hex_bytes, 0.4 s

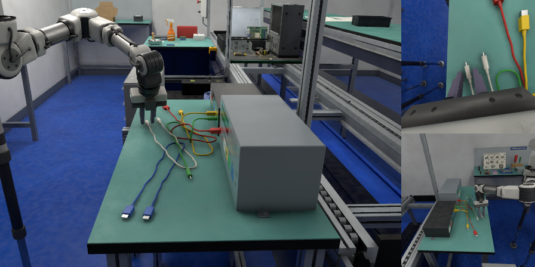R -173 408 1141, -12 92 37, 95 1 30, 23. Base. Camera 428, 1 37 93, 100 -2 0

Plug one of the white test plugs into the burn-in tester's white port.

7FB804833800800800FFF800800800
